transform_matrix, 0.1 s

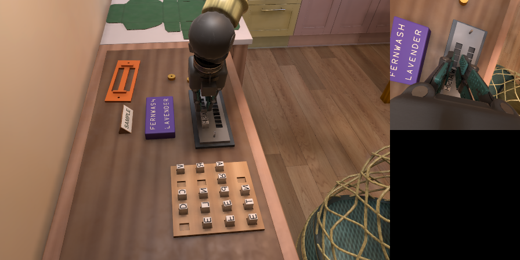R 704 -2 66, 9 -33 -94, -97 -26 0, 15. Camera 630 606 555, 11 -71 -70, -99 -16 1
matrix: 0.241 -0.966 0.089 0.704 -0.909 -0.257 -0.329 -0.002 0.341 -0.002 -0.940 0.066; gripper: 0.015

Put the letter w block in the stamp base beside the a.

matrix: 0.241 -0.966 0.089 0.705 -0.909 -0.257 -0.329 -0.002 0.340 -0.002 -0.940 0.061; gripper: 0.010
